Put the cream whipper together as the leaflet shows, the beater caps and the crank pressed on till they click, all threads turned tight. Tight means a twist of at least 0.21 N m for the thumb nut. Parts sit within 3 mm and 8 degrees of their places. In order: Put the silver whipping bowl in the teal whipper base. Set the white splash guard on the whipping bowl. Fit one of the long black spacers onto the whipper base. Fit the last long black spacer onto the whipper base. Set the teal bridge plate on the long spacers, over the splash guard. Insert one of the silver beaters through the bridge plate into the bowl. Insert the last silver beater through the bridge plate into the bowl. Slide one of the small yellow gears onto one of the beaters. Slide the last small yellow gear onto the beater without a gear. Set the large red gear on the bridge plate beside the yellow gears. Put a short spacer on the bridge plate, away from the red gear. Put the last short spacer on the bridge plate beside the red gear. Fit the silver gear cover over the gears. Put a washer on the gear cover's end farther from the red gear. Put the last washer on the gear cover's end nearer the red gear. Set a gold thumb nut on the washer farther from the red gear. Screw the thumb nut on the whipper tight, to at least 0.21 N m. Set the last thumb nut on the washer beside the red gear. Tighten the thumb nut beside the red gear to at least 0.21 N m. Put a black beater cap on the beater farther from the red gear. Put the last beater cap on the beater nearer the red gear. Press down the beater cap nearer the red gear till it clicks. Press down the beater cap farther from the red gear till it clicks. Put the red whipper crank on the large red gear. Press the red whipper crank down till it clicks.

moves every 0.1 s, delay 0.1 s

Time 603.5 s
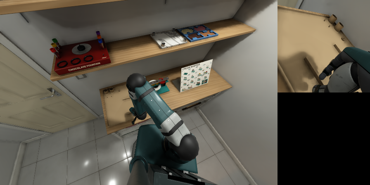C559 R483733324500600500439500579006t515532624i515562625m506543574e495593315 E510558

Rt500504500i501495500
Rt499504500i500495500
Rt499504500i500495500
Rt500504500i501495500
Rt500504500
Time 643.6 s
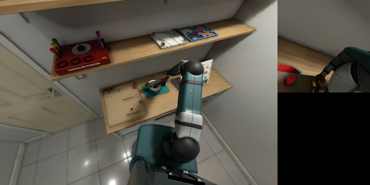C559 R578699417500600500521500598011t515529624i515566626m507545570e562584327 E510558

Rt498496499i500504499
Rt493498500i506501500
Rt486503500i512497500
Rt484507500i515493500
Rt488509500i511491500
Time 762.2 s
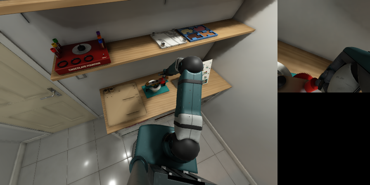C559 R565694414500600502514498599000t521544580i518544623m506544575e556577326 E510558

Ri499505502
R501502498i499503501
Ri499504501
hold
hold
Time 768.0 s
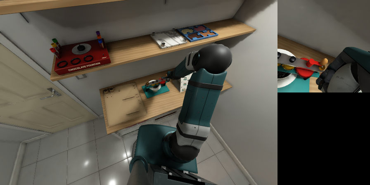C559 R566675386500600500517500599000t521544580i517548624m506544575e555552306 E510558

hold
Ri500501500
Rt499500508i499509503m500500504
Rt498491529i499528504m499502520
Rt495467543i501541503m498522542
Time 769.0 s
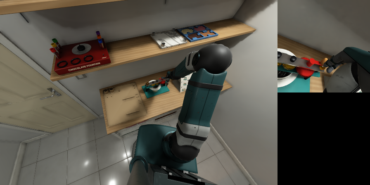C559 R565676386500600500517500599092t515493624i519602625m504597626e555552306 E510558

hold
hold
hold
hold
hold
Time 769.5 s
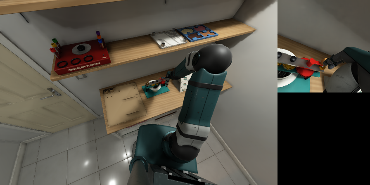C559 R565676386500600500517500599096t515488623i521604625m504606625e555552306 E510558

hold
hold
hold
hold
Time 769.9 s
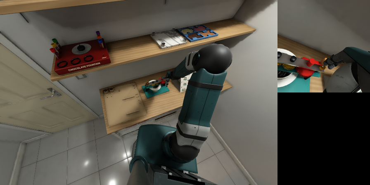C559 R565676386500600500517500599096t515488623i521604625m504606625e555552306 E510558

hold
hold
hold
hold
hold
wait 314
done
